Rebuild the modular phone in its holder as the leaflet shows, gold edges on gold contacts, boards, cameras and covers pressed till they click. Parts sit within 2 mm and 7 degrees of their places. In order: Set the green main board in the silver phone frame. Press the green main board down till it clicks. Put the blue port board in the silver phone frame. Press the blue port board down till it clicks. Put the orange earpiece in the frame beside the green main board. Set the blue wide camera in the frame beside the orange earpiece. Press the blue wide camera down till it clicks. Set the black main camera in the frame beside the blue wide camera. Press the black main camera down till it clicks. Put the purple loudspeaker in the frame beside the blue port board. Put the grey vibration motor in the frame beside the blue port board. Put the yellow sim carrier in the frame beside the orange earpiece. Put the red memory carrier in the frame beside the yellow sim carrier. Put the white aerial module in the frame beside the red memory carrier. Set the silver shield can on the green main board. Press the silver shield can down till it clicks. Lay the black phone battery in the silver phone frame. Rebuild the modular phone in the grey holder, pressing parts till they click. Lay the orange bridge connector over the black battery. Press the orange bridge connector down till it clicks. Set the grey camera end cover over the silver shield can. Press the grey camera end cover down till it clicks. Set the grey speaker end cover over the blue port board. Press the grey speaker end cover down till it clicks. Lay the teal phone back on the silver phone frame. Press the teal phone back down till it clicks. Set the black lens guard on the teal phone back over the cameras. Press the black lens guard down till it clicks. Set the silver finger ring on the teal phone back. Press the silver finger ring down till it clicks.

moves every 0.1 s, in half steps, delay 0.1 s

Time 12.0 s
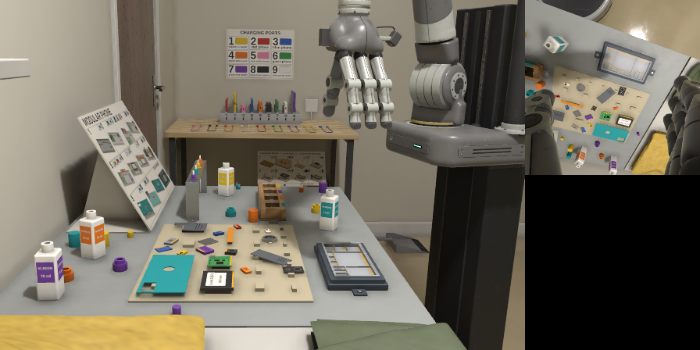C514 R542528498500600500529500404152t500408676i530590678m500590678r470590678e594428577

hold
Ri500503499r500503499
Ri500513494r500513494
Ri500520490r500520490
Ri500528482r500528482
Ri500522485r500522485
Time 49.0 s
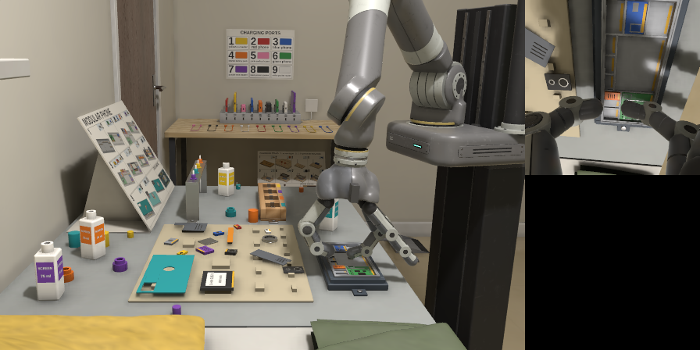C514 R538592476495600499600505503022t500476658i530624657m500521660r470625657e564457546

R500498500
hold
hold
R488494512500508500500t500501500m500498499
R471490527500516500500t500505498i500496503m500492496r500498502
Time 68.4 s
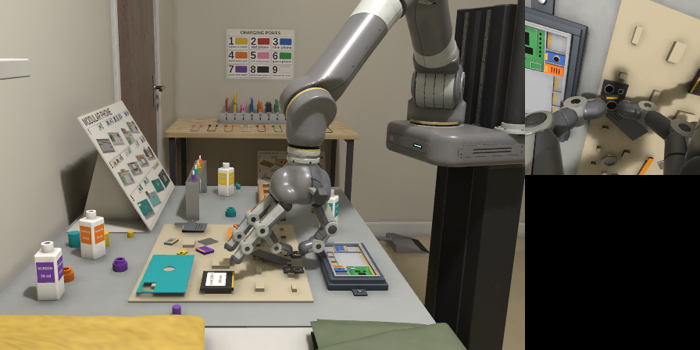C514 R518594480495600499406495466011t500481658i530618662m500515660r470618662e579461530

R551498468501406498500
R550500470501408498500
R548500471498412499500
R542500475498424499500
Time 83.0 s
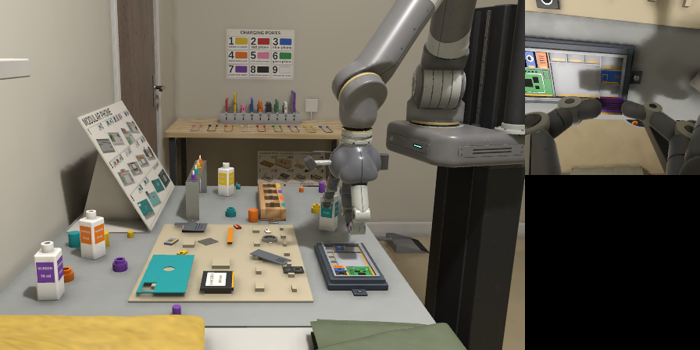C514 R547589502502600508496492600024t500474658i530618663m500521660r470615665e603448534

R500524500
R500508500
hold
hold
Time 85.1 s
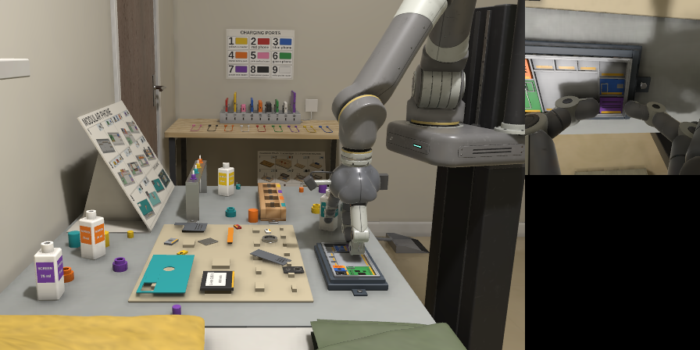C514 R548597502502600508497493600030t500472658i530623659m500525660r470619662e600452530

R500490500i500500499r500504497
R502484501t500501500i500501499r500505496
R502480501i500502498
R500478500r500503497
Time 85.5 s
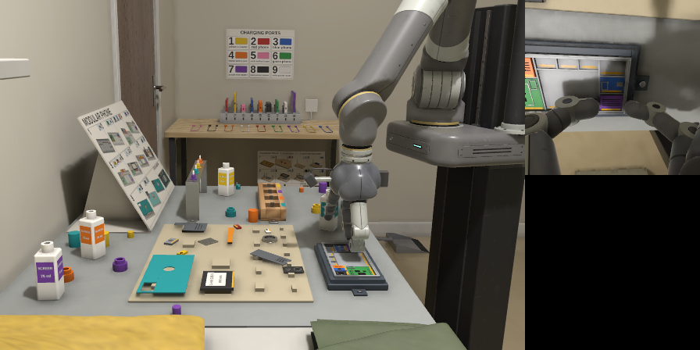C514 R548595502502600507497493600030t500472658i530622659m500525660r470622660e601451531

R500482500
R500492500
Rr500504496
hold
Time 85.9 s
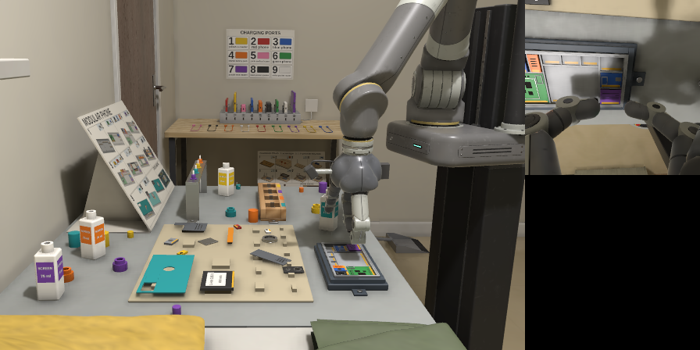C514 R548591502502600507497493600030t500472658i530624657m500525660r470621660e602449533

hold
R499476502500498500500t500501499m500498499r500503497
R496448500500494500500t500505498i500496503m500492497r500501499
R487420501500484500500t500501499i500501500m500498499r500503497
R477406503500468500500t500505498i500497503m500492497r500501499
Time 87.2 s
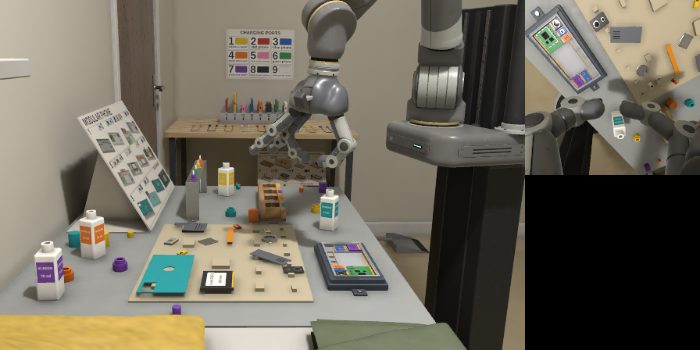C514 R523553505493600504408492539019t500478658i530625657m500520660r470616664e594435556

R435482509499416502500
R435486509500416500500r500506495
R435490509500418500500
R437494510499418502500
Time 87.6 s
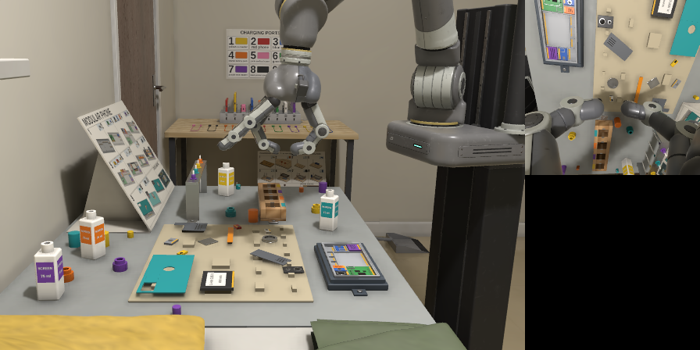C514 R510550507492600500402492483020t500477658i530625657m500521660r470616665e587436559

R437496510497418501500r500505496
R437502510498418499500r500505496
R435508509498416499500r500505496
R435510509497416501500r500504496
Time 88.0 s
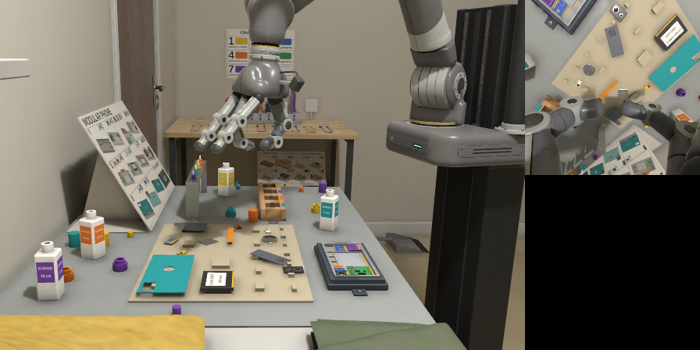C514 R495550509494600494437492423020t500477658i530625657m500521660r470621660e573441563

R435512509497416501500
R433518508499416502500
R431526509499414502500e433550504
R431530509498412499500
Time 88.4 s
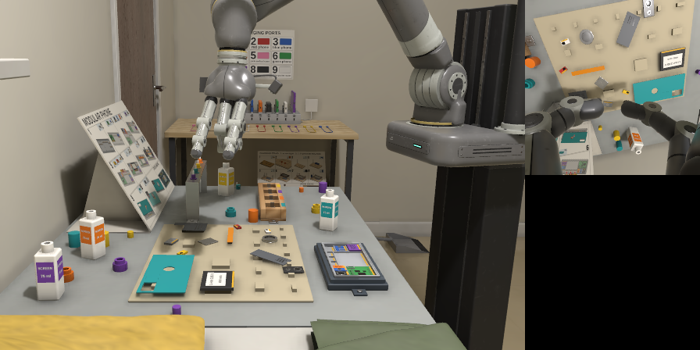C514 R480553511499600491497491400021t500477658i530625657m500521660r470624657e558450565

R433538508498414499500
R433546508498414499500
R434558506500416500500
R436570507499418502500
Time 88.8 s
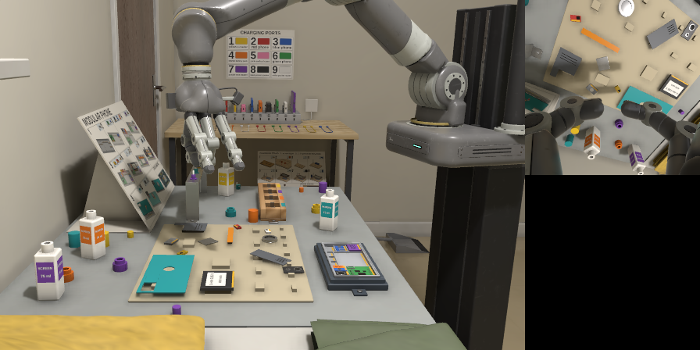C514 R468560513506599492552490415021t500477658i530625657m500521660r470624657e545462566

R445582506499428502500
R454590506497440501500
R466590503499458502500
R478582501499474502500
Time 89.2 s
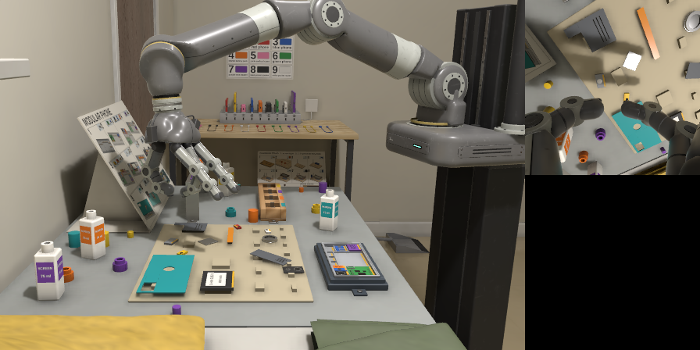C514 R455578515510599495589489455021t500477658i530625657m500521660r470624657e533485564

R489562500499486502500
R496544500
R500524500
hold
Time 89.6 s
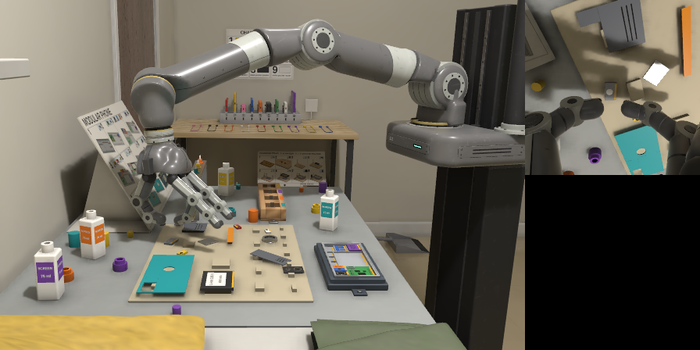C514 R452593515510599496594489467021t500477658i530625657m500521660r470624657e529497562

hold
hold
hold
R501514498
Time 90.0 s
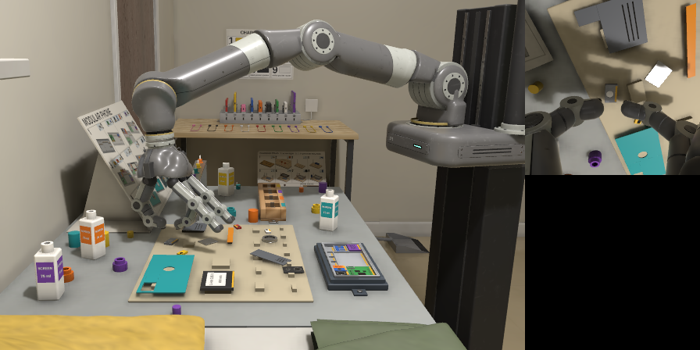C514 R452593515510599496594490467021t500477658i530625657m500521660r470624657e529497563

R503528499
R503532499
R500524500
R500516500
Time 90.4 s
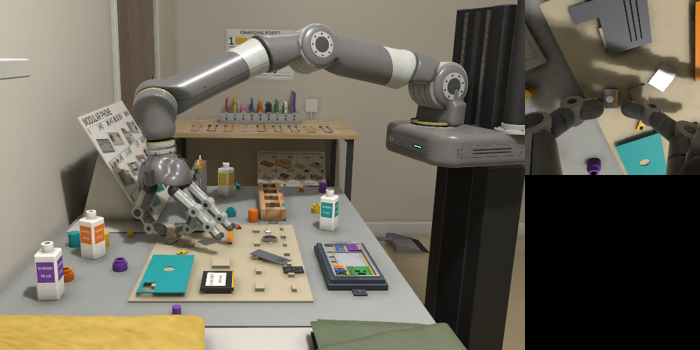C514 R453599515510599496594489467021t500477658i530625657m500521660r470624657e528500562

R500510500500498500500
R500506500
R500504500
hold
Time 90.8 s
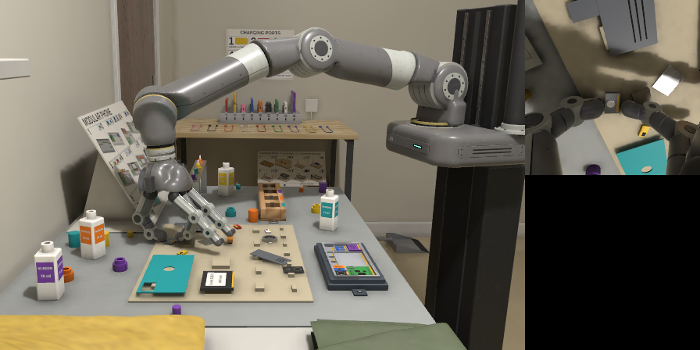C514 R453601515510599497594489468021t500477658i530625657m500521660r470624657e528501562

hold
Rt500504500m500496500
Rt500505500m500495500
Rm500495500
Rt500504500m500495500
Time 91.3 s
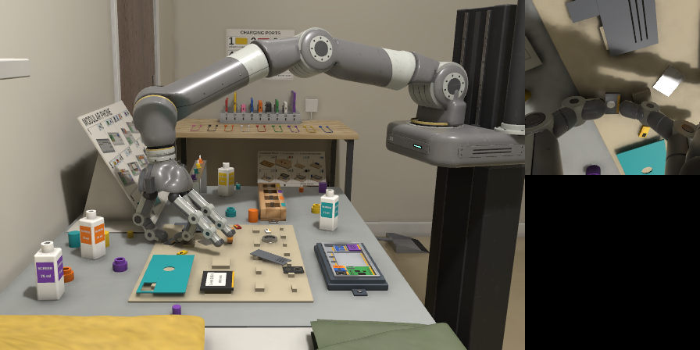C514 R453601515510599497594490468013t500481658i530625657m500517660r470624657e528501562

Rt500503500m500495500
Rt500499500i500499501m500498499r500499501
R500500500i500497502r500497503
R500498500i500497503r500496504
R500494500i500497503r500495504
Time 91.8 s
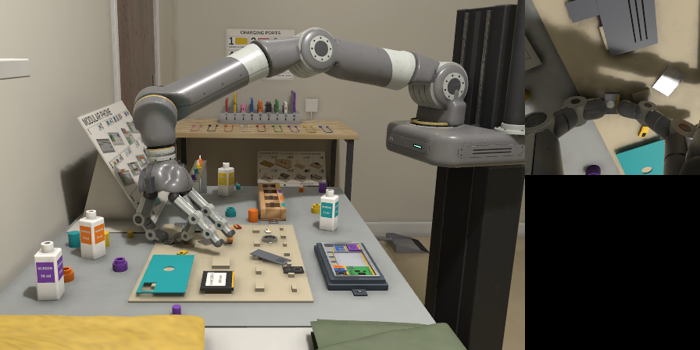C514 R453601515510599497594489468012t500480658i530622659m500515660r470623659e528501562

R500486500t500501499i500496503m500498499r500497502
R500480500i500498501
R500474500i500499500r500499501
R499472502i500499501
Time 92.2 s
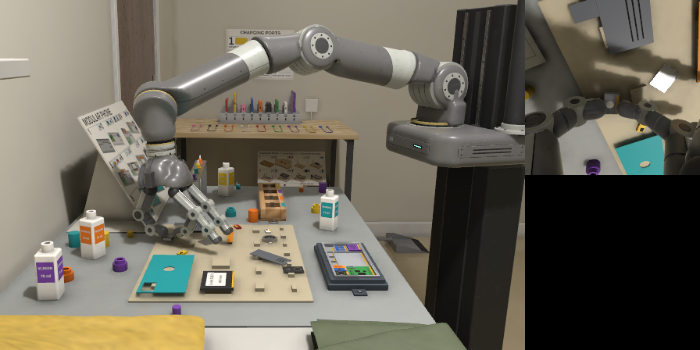C514 R453598515510599497594490468012t500480658i530619661m500515660r470619661e529500562

R499480502
hold
hold
R523498497500498500500
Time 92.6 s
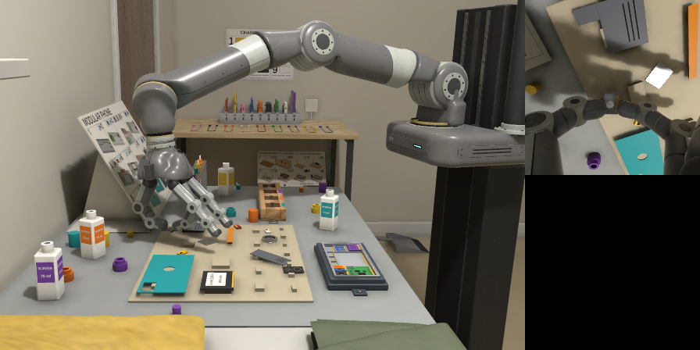C514 R452594515510599497594490468012t500480658i530618662m500515660r470618663e529497562

R549496493500494500500
R571492487501492503500
R584496487501490503500
R600498487501488503500
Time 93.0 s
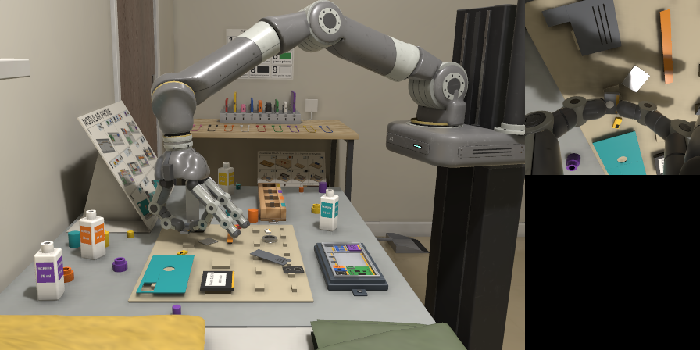C514 R467594512508600497596491473012t500480658i530618663m500515660r470618663e534481564

R614498484501486503500
R624498482501484503500
R628498482499484502500e553430493
R628500482499486502500
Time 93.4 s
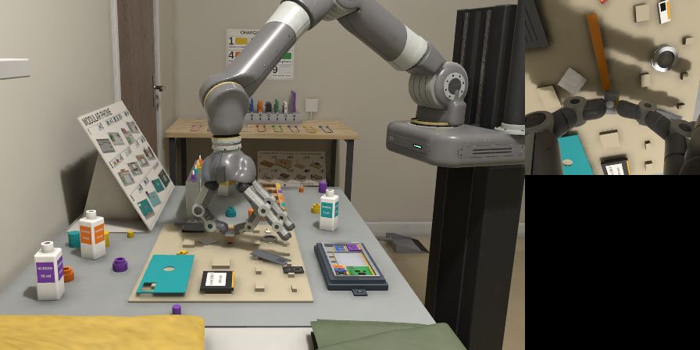C514 R493594508506600498599494485012t500480658i530618663m500515660r470618663e545464564

R625500483501486503500
R624500482502484501500
R621498483502484501500
R611498485499486502500
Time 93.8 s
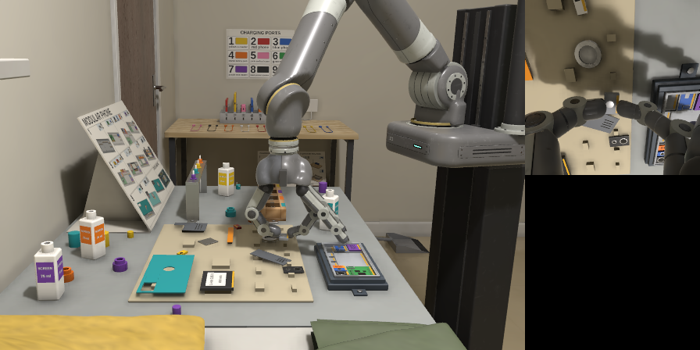C514 R516594504503600499600497494012t500480658i530618663m500515660r470618663e554455562

R595500487499488502500
R569504491500492500500
R544508495501496498500
R521508496501498498500
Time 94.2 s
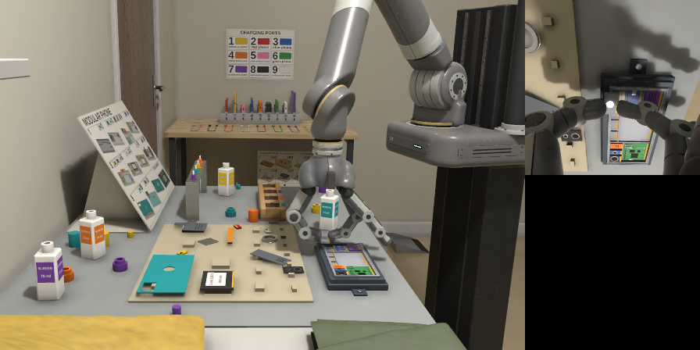C514 R535594502502600499600498502012t500480658i530618663m500515660r470618663e563449559

R507504499
hold
hold
R500504500
R500508500500498500500
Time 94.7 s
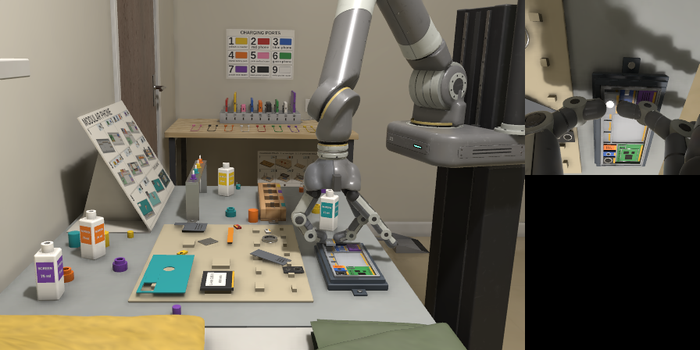C514 R537595501502600499600498502012t500480658i530618663m500515660r470618663e563449558

R500508500
hold
R501502503
hold
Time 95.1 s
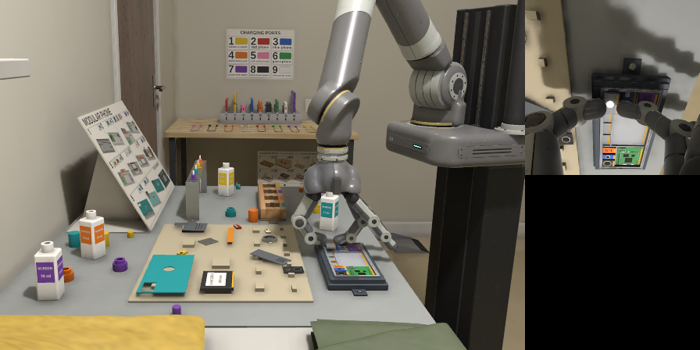C514 R537596501502600499600498503012t500480658i530618663m500515660r470618663e563450557

R500500500
hold
Rt500501500
Rm500499500
Rt500499500m500501500
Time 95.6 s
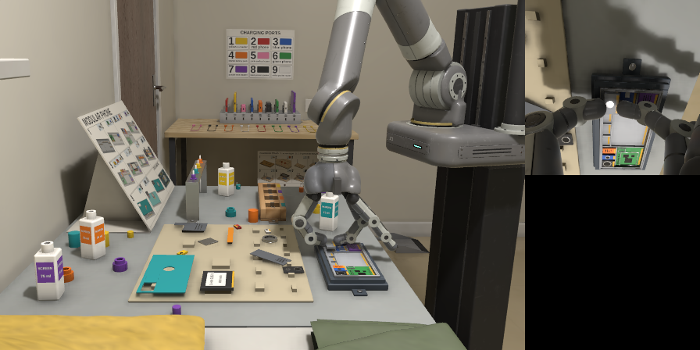C514 R537596501502600499600498503012t500480658i530618663m500515660r470618663e563450557

Rt500498500m500503500
Rt500497500
Rt500498500i500503498m500504500r500503498
Ri500505496r500505496
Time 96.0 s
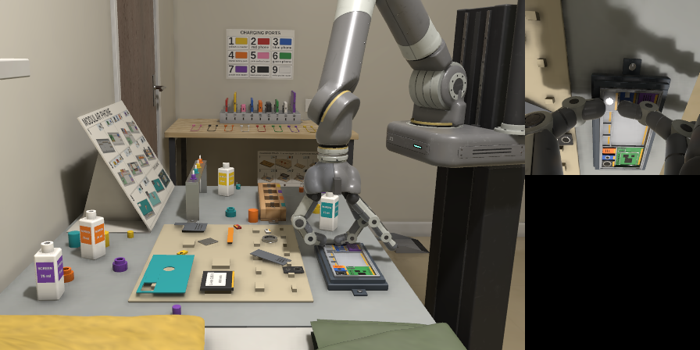C514 R537596501502600499600498503015t500479658i530618663m500517660r470618663e563450557

Ri500505496r500505496
Ri500503497r500503497
R500496500i500502498r500502498
R500492500i500502498r500502498
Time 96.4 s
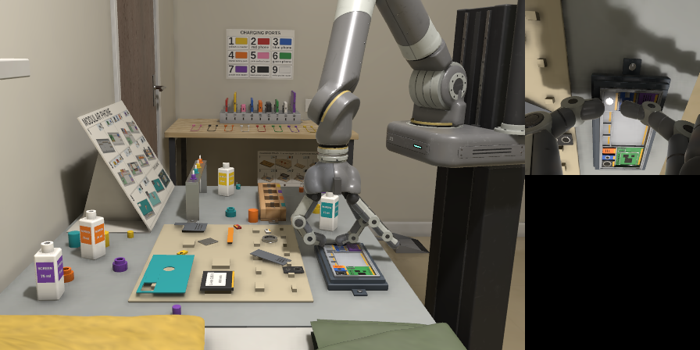C514 R537596501502600499600498503019t500478658i530622659m500520660r470622659e563450558

R500488500i500504496r500504496
R499482502
R499478502
R500478500i500504496r500504496
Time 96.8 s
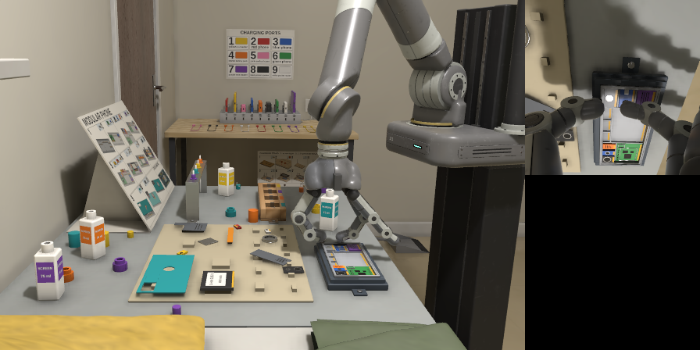C514 R537593501502600499600498503019t500478658i530622660m500520660r470622660e564448559

R500488500i500503497
hold
hold
R478494499500504500500r500503497
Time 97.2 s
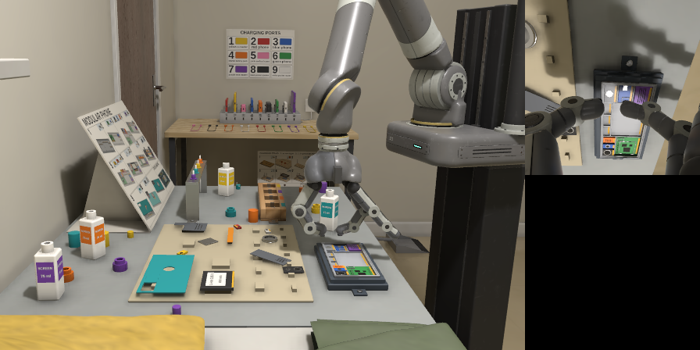C514 R537591501502600499600498503019t500478658i530621660m500520660r470622660e565447560

R453488497500510500500t500503499i500502498m500495498r500502498
R419492495501516498500t500503500i500504497m500498500r500503497e470520498
R391500496500522496500t500504498i500502498m500494497r500502498e454538495
R372504494500526496500t500501500i500504496m500500501r500504496
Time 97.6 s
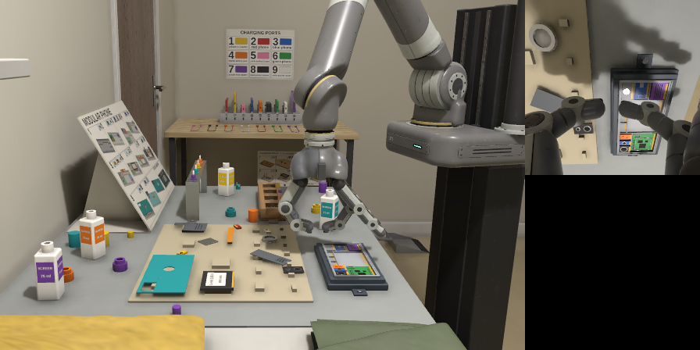C514 R527589501503600499600497496015t500479657i530621661m500517659r470621661e561449560

R367502494500528496500t500503499i500500499m500495498r500502498
R368502493499528497500t500500501i500502498m500502502r500503497
R368504493499526497500
R374506493499526497500r500503497
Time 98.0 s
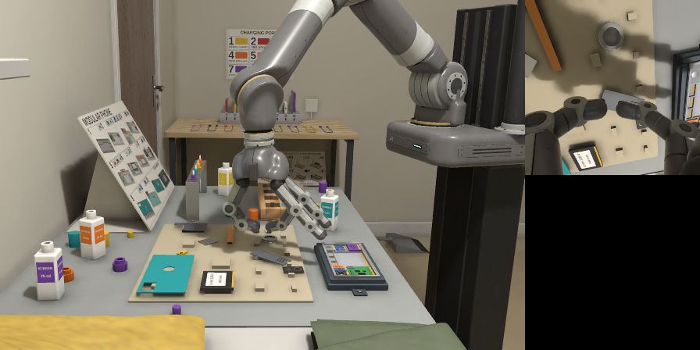C514 R495590500507600498596493473010t500481657i530624657m500515659r470619662e545467559

R381506494498524499500r500503497
R391506494498522499500r500506494
R404508495498520499500
R428512495497514501500
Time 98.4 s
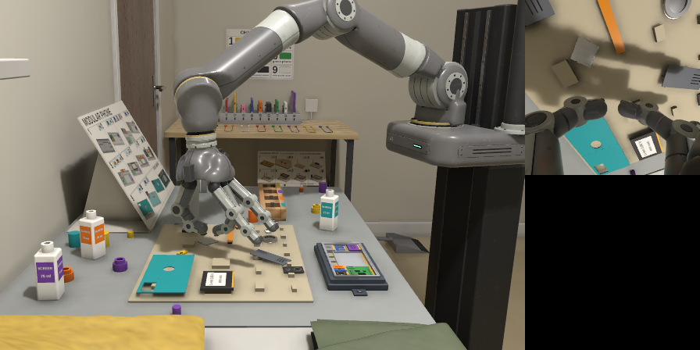C514 R470591499510599496590490457013t500481658i530625657m500517660r470618663e536487556

R451512496497510501500
R475506498
hold
hold
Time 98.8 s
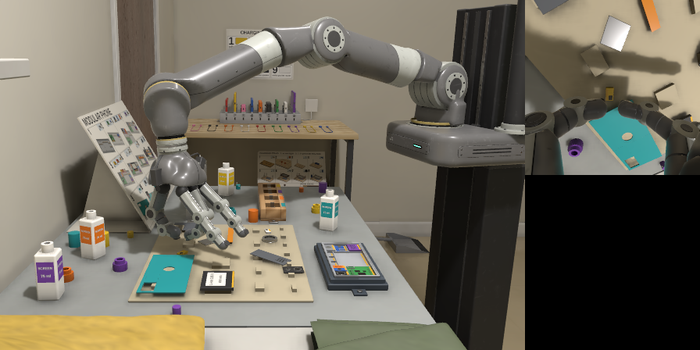C514 R461593499510599495587489451013t500481658i530625657m500517660r470619662e533496554

hold
R500514500
R501528498
R501532498
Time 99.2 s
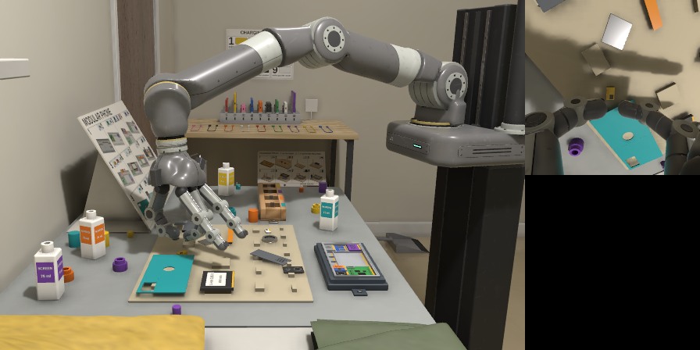C514 R461594498509599495587489451013t500481658i530625657m500517660r470619662e533496554

R501524498
R502516501
R500510500
hold
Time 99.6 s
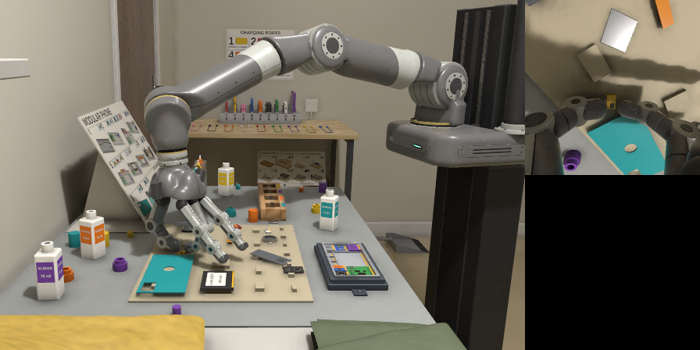C514 R461600498509599495587489451013t500481658i530625657m500517660r470619662e532499554

R500502500
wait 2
Rt500505500m500495500
R499502502
Rm500495500
